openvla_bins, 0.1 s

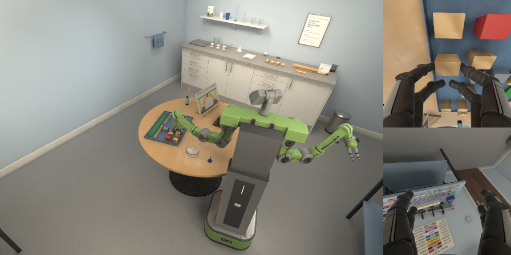R 1193 163 1523, 66 58 47, 34 -80 50, 126, tips 18 -74 147, 18 74 147, -18 74 147, -18 -74 147. L -125 43 2010, 2 62 79, -95 -23 20, 40, tips 18 28 146, 18 -28 146, -18 -11 142, -18 11 142. Base. Camera 1332, 6 -79 -61

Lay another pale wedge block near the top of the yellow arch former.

128 128 128 128 128 128 255 128 128 128 128 128 128 128 128 128 128 128 128 129 115 118 128 128 128 52 128 129 128 128 126 128 128 126 128 128 130 128 128 128 128
